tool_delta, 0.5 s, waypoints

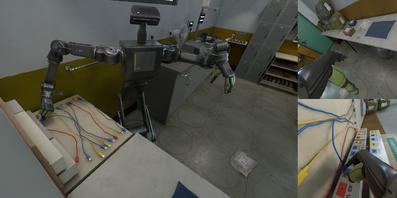R -651 708 653, -40 75 -53, 80 1 -60, 3, tips 15 35 124, 16 60 125, 7 45 62, -10 43 56, -22 42 51. L 446 372 679, 0 100 0, -39 0 92, 96, tips 15 12 123, 21 -106 124, 4 -106 125, -13 -107 122, -28 -104 102. Base. Camera 763, 5 59 80, 100 -9 0

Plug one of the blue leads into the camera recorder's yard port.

R494500505500500500497t503519493i503482493m500500500r500500500l500500500 L500500500 B500500500
